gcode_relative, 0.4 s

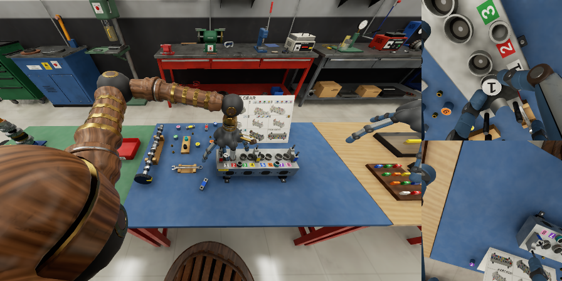R 652 -456 302, 0 0 -100, 0 100 0, 195, tips 0 -110 179, 146 0 157, 0 109 179, -146 0 157. L 557 108 127, 0 0 -100, -79 -61 0, 28, tips 0 24 179, 116 0 177, 0 -24 179, -117 0 177. Base. Head 20 46. Camera 113 26 689, 65 24 -72, 35 -94 0

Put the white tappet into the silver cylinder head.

T2 G91 G1 X2.8 Y7.1 Z41.3 A0.0 B0.0 C0.0 S41.6
T2 M100 (thumb) 0.0 6.7 0.1
T2 M100 (index) 17.4 0.0 -9.2
T2 M100 (middle) 0.2 -8.1 0.5
T2 M100 (ring) -16.6 0.0 -9.1
